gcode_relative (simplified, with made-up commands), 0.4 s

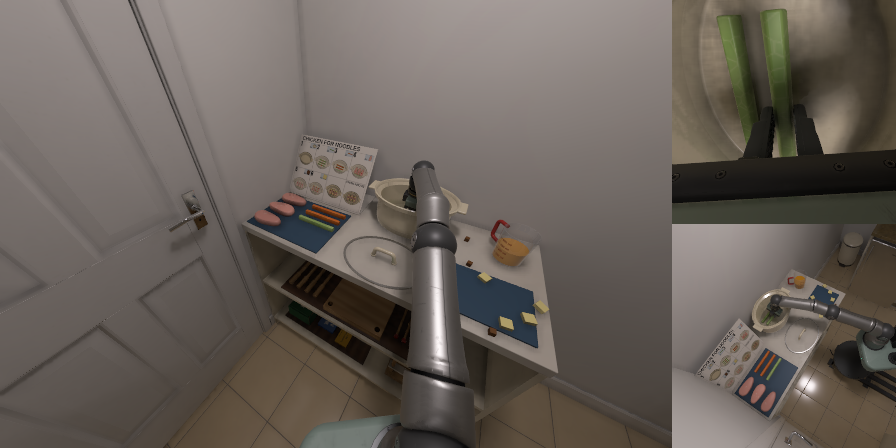R 770 -243 49, 17 -6 -98, -79 59 -17, 19. Base. Head -5 38. Camera 19 142 614, 78 -7 -62, -9 -100 0

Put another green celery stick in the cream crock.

G91 G1 X-0.4 Y0.1 Z-21.0 A0.4 B1.0 C0.0 S33.7
